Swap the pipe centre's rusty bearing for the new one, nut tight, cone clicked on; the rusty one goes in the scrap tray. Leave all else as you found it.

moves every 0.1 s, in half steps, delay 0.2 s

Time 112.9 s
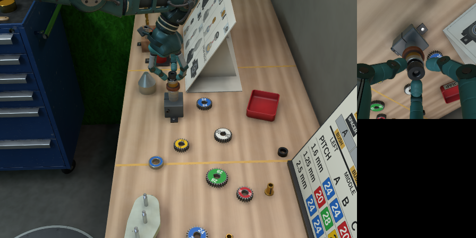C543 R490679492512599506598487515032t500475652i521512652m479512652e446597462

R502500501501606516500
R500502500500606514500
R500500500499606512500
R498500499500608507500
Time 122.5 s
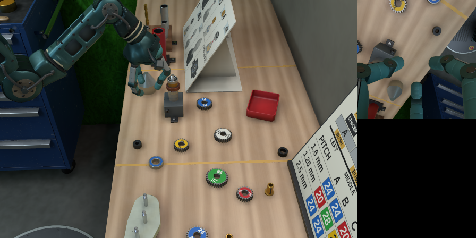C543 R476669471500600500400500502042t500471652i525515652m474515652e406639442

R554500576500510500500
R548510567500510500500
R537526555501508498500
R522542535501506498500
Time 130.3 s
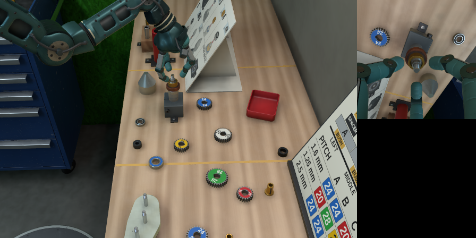C543 R490681492500600499401500513042t500471652i525515652m475515652e420628456

R500518500
hold
hold
hold
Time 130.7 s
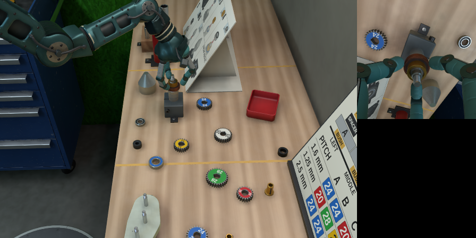C543 R490686492500600499401500513042t500471652i525515652m475515652e419629456

Rt500504500i497498500m503498500
hold
Rm503498500
Rt500504500i497498500m504498500
Rt500504500i497498500
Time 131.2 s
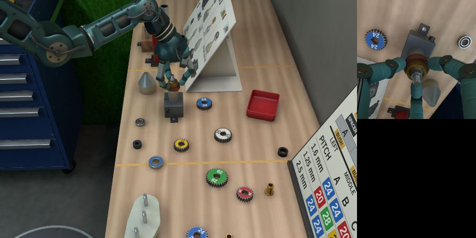C543 R490686492500600500401500513036t500474652i523513652m477513652e419629456

Ri497498500m504498500
Rt500504500i497498500m504498500
Rt500504500i497498500
Rt500504500i497498500m504498500
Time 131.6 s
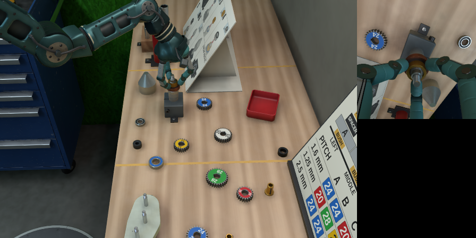C543 R490686492500600500401500513028t500478652i520511652m481511652e419629456

Rt500501500i499500500m501499500
Rt500505497i492496496m508495496
Rt500511494i485492492m515491491
Rt500515493i481489490m519489489
Ri483490491
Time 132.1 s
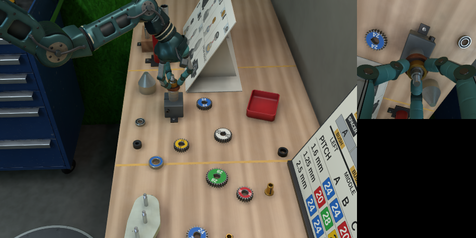C543 R490686492500600500401500513024t500480652i518511652m482510652e419629456

R500494500
R498484499t500513494
R498468499
R500452500
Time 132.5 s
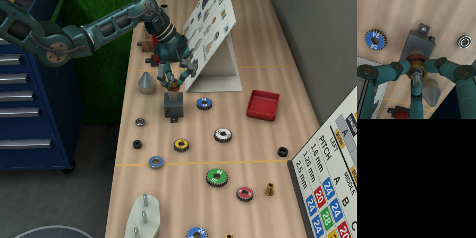C543 R490685492500600500401500513022t500481652i517510651m483510652e419629455

R498440492502498501500
R494434477
R488448450500496500500
R480474420500494500500
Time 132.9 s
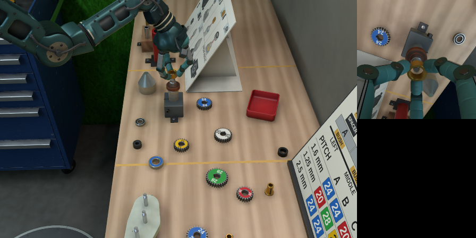C543 R490674491500600500401500512022t500481652i517510651m483510652e419629454

R475500402500492500500
R476520398500492500500
R480546416499492502500
R487576445
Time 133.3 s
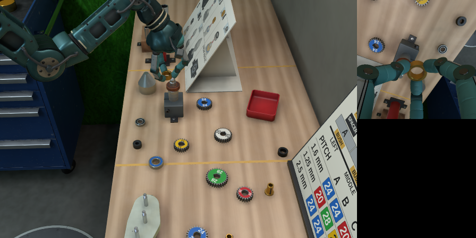C543 R485670473501600501400501507022t500481652i517510651m483510652e412637443

R492598473500498500500
R497606491
R501606498
R502602501
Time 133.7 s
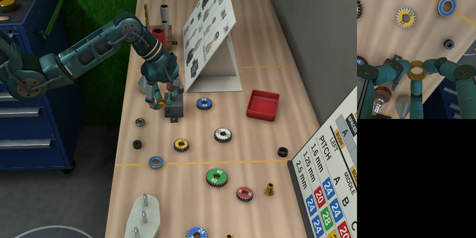C543 R483687463500600501400500504022t500481652i517510651m483510652e405641437

R499588502
R499566502
R500542500
R500526500
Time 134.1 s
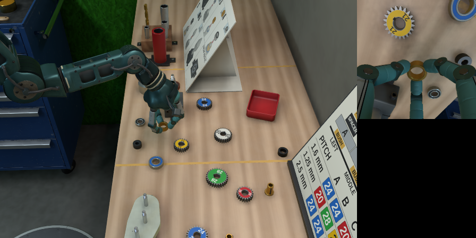C543 R483708463500600500400500504022t500481652i517510651m483510652e406640437

R500514500
hold
hold
Rt500510495i487492493m513492493
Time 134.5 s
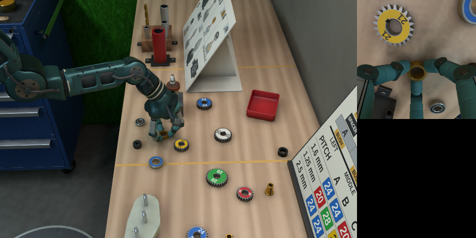C543 R483713463500600501400500504022t500481652i517510651m483510652e406640438

Rt500503499i495497498m505497498
Rt500499500i501500500m499500500
R500498500t500499500i501501500
R500490500t500498500i502501500m499501500
R500476500t500498500i502501500m498501500
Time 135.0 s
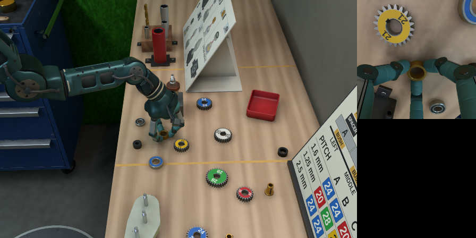C543 R483713463500600501400500504025t500479652i519511652m482511652e406640438

R500450500t500494500i505503500m495503500
R500428500t500488500i510506500m490506500
R500412500t500489500m490506500
R500404500499500502500
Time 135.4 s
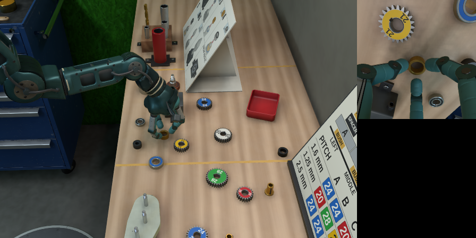C543 R483705463501600501400500505033t500475652i522513652m479512652e404641437

R502400501
R501402506t500499500
R506410523499502502500
R511422544499504502500
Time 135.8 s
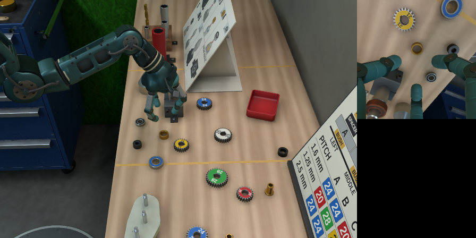C543 R483684463500600500400500505052t500466652i530517652m470517652e406640438

R516446565500506500500
R521472582500506500500
R523490589500506500500
R521502585500506500500
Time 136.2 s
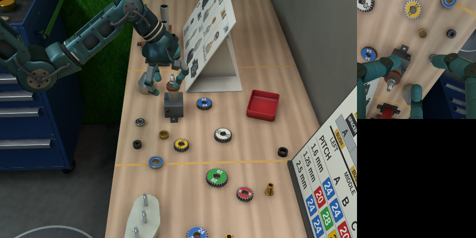C543 R486670473500600500400500508052t500466652i530517652m470517652e415635447

R517520567500506500500
R511538547
R506550523
R500554507
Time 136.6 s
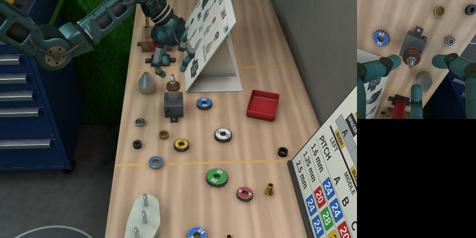C543 R490672490500600500401500512052t500466652i530517652m470517652e420628456

R498556499
R498552499
R501542498
R500530500
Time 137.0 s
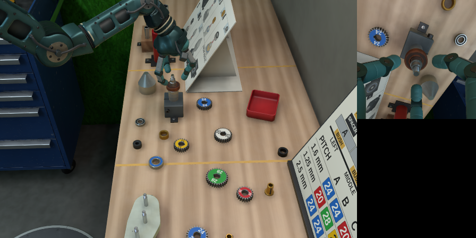C543 R490684492500600500401500512052t500466652i530517652m470517652e419629455

R500516500
hold
hold
R500500500500502500500t500502500i499499500m502499500
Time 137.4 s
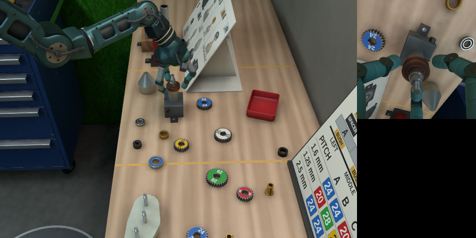C543 R490689492500600500401500512052t500466652i530517652m470517652e419629455

Rt500504500i497498500m504498500
hold
Rt500504500i497498500m504498500
Rt500504500i497498500m504498500
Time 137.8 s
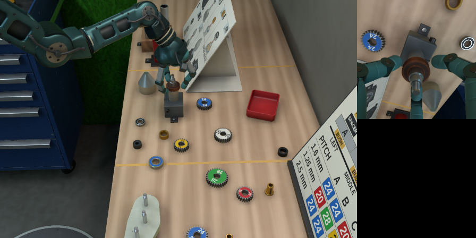C543 R490689492500600500401500513047t500469652i528516652m473516652e419629455

Rt500504500
Rt500504500i497498500m504498500
Rt500499500m504498500
Ri497498501m499500500
Rt500505498i495497498m506496497
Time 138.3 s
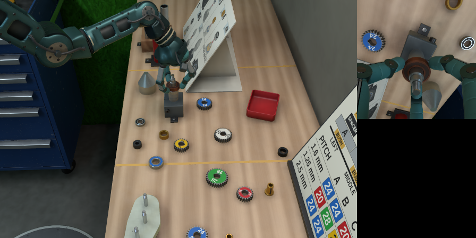C543 R490689492500600500401500513039t500473652i525514652m476514652e419629455

Rt500518494i481489491m520489490
Rt500528487i469482480m532482480
R500498500t500527487i469482480m532482480
R500490500t500520491i476486487m525486487
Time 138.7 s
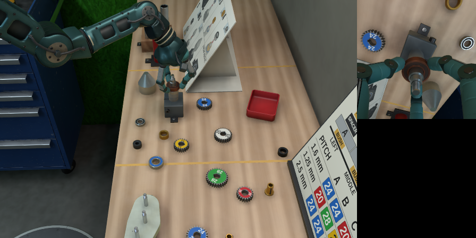C543 R490689492500600500401500513035t500474652i523513652m478513651e419629455

R500482500
R500476500t500523489i473485484m528484484
R500472500t500526487i470483481m531482480
R500468500t500529485i467481477m534481476
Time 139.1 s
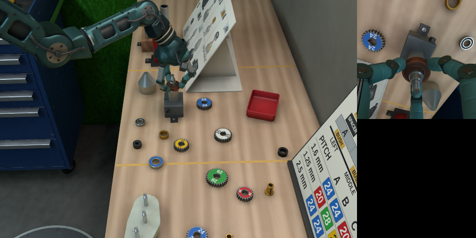C543 R490688492500600500401500513034t500474652i522513652m478513652e419629455

R500472500
R500484500i467481478
hold
hold
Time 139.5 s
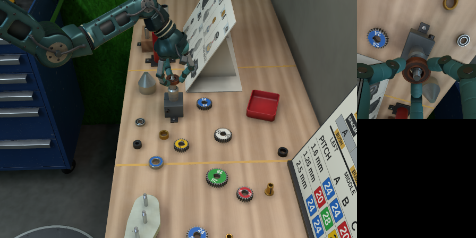C543 R490682492500600500401500513034t500474652i522513651m479512652e419629456

hold
R498488499
R499474497
R499456497
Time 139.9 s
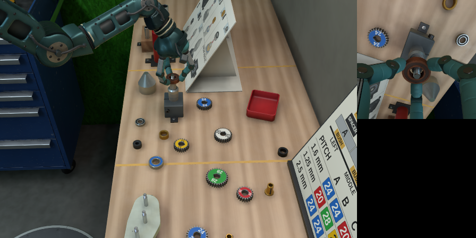C543 R490682492500600500401500513034t500474652i522513651m479512652e419629456

R503444492500502500500
R512450469500506500500
R521464442500510500500
R527482422500514500500
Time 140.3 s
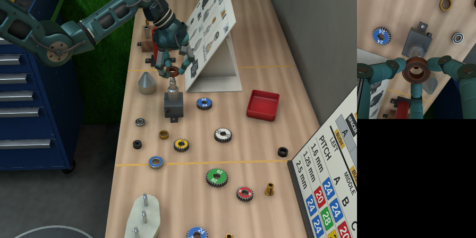C543 R491672490500600500401500514034t500474652i522513651m479512652e421628455

R530494411500516500500
R529500413499516502500
R525500425499514502500
R518500449500510500500
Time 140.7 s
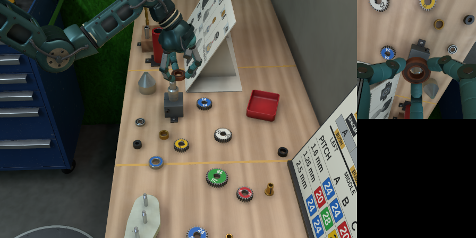C543 R496669473500600500403500525034t500474652i522513651m479512652e423629448

R511500471500506500500
R505500486498504499500
hold
Ri468482479m534482477
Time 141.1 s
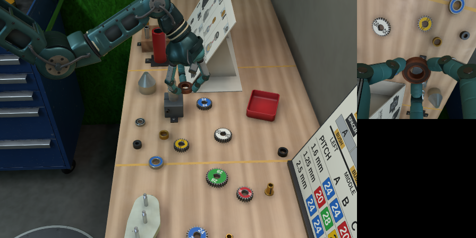C543 R500669463500600500405499531034t500474652i522513651m479512652e424629445

hold
Rm534482477
Rm534482477 B507500500
R500498500m534482477 B518500500
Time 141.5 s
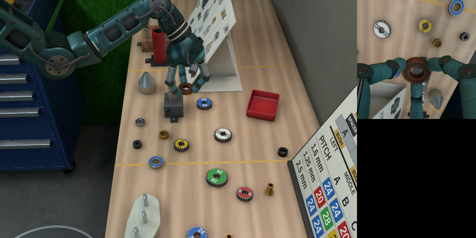C543 R500669463500600500405500531034t500474652i522513651m479512652e424629445

Rm534482477 B531500500
Rm534482477 B543500500
Rm534482477 B552500500
Rt500529484m534482477 B559500500
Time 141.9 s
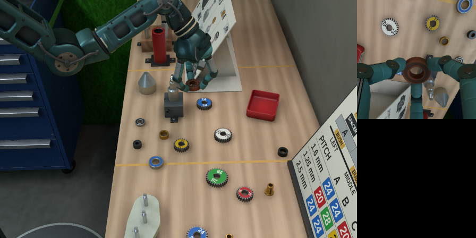C543 R510668468501600500405501531034t500474652i522513651m479512652e435630450

Ri468482479m534482477 B563500501
Ri467482479m534482477 B564500501
Ri467482479m534482477 B561500501
Ri467482479m534482477 B557500500
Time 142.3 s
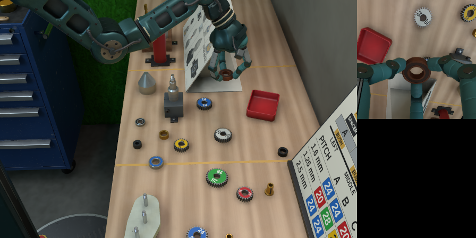C543 R534669481500600500405500531034t500475652i522513651m478512652e459629462

Ri467482479m534482477 B550500500
Ri467482479m534482477 B540500500
Ri467483479m534482477 B529500500
Ri467483479m535483477 B516500500
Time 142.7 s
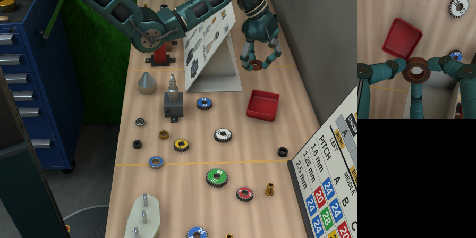C543 R555669491500600500405500531034t500475652i522513651m478512652e478629472

Ri467483479m535483477
Ri467483479m535483477
Ri467483479m535483477
Ri467483479m535483477
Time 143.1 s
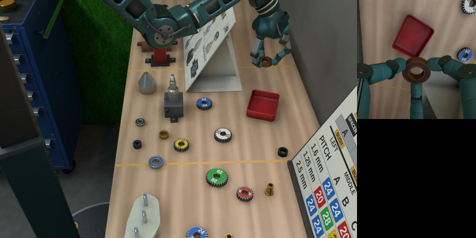C543 R558669493500600500405500531034t500475651i522513651m478512652e482629474

Ri467483479m535483477
Ri467483479m535483476
Ri467483479m535483476
Ri467483479m535483476
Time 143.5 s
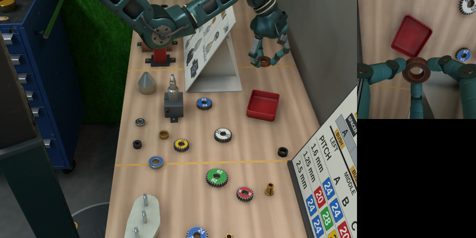C543 R558669493500600500405500531034t500475651i522513651m478512652e482629474

Ri467483479m535483476
Ri467483479m535483476
R502504501i467483479m535483476
R502516501i467483479m535483476
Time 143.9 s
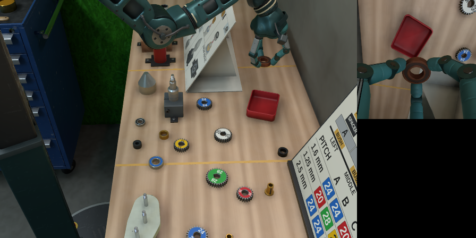C543 R557669492500600500405500531034t500475652i522513651m479512652e482629474

R503532499503500499500i467483479m535483476
R503552499504500501500i467483479m535483476
R504570498506500499500i467483479m535483476
R506586499507500500500i467483479m535483476
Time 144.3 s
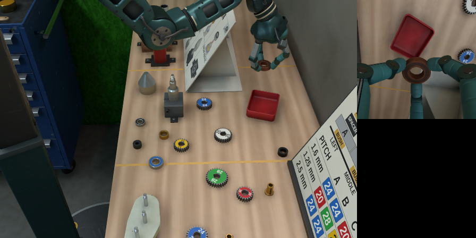C543 R558676493500600501405499531034t500475652i522513651m479512651e481630473

R506594499507500500500i467483479m535483476
R504594501506500499500i467483479m535484476
R504586501i467483479m535484476
R503570499i467483479m535484476
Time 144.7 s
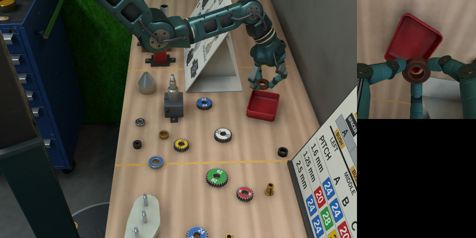C543 R559695493499600506405498531034t500475651i522513651m479512651e481631472

R500552500i467483479m535484476
R500536500i467484479m535484476
R500524500i467484480m535484477
R500516500t500527486i469485482m533485479
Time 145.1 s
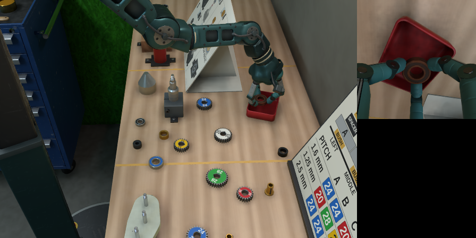C543 R559708493500600506405498531034t500475651i522513651m479512651e484628473

R497512501t500521490i476489488m527489486
Rt500522489i475488487m528489484
R500500500t500525487i471486484m531487481
R500500500t500528485i468484481m534485478
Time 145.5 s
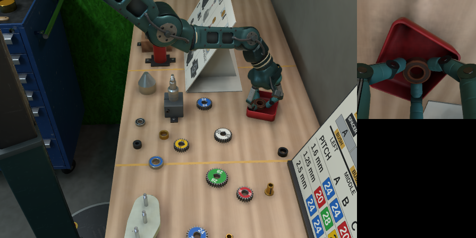C543 R559711493500600506405498531034t500475652i522513652m478512651e485627473

Rt500529484i467484479m535484476
Ri467484479m535484476
Rt500517493i480490491m521491490
Rt500501500i498499500m502499500
R500498500t500499500i501500500m499500500
Rt500499500i501501500m499501500
Rt500499499i501501499m499501499
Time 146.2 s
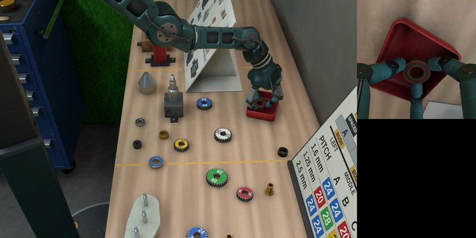C543 R559711493500600506405498531037t500473652i524514652m477513652e485627473

Rt500499499
Ri501501500m498501500
Rt500498500
Rt500498501i502501501m498501501
R500498500
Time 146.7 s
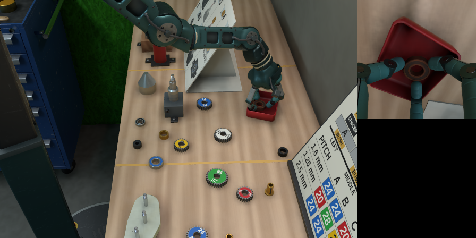C543 R559710493500600506405498531041t500471651i525514652m475514652e485627473

R500496500
R500494500
R500484500m499501500
R500470500
R498452499
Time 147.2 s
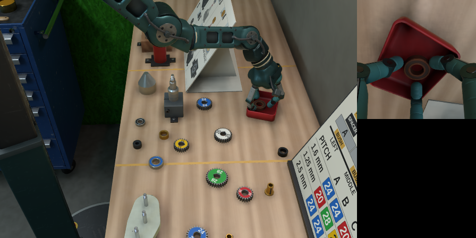C543 R559709493500600506405498531044t500469652i526515652m474515652e484628473

R499436497
R494424491
R489414480
R480416466497498501500
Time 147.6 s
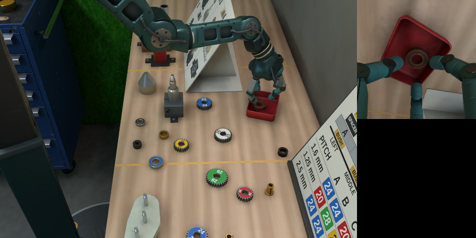C543 R559698492501600506405499531045t500469652i526515652m473515652e480631471

R473422452494496501500
R467434446492496502500
R467448443492498502500
R471462451494498501500
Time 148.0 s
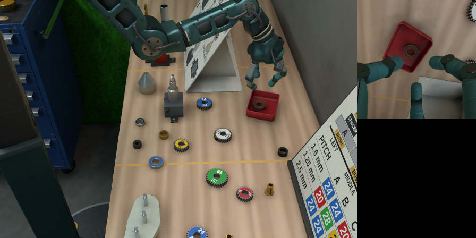C543 R554680484501600504404500529045t500469652i526515652m473516652e474635467

R481476465497498501500
R489486480
hold
hold
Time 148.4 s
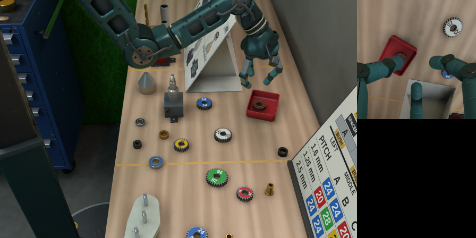C543 R548673475501600501404501528045t500469652i526515652m473516652e471638464

hold
hold
Rt500498501i502501501m498501501
Rt500486504i512507504m488507504
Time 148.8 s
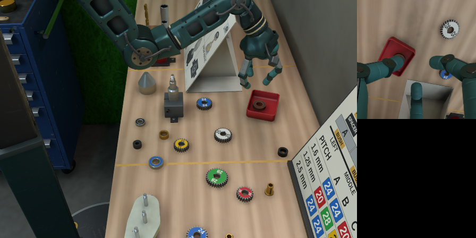C543 R548673475500600500404500528045t500469652i526515652m473516652e471637464

Rt500467505i529517504m472516504
Rt500458501i540523500m461523500
Rt500462497i536521496m464521496
Rt500475495m477513495
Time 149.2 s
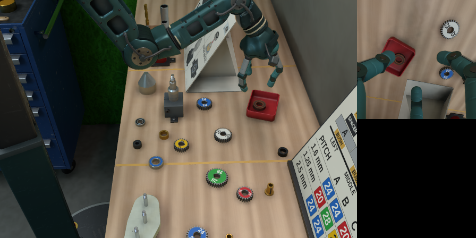C543 R548673474500600500404500528100t500440657i550529657m450529657e471637464

hold
hold
hold
hold
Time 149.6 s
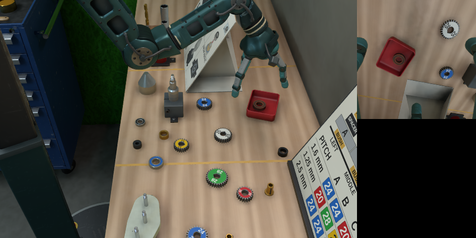C543 R548673475500600500404500528148t500416653i572542653m428542652e471637464

hold
B498500500
B490500500
B477500500
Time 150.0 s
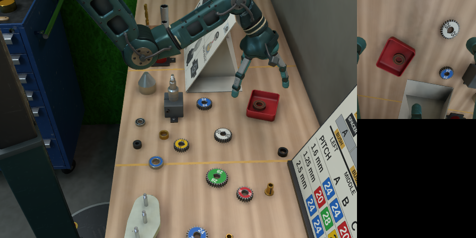C543 R548673474500600500404500528148t500415652i573542652m427542652e471637464

B464500500
B453500500
B445500501
B439500501
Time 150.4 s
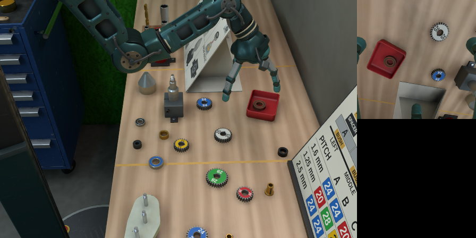C543 R536673469500600500404500528148t500415652i573542652m427542652e459637457

B437500501
B438500500
B443500500
B450500500
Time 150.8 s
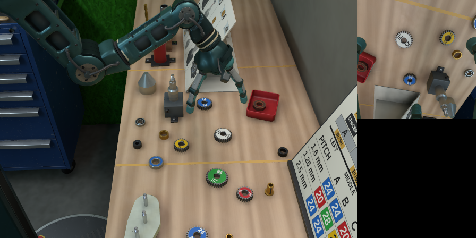C543 R512673456500600500404500528148t500415652i573542652m427542652e435637445

B460500501
B472500501
R507504505499500502500 B485500500
hold
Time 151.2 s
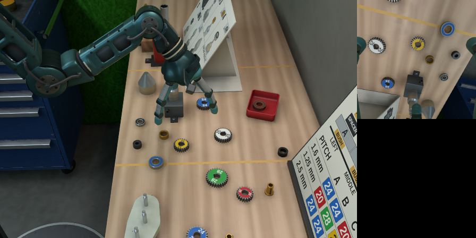C543 R495672448501600501404501528148t500415652i573542652m427542652e418638437

hold
hold
hold
hold
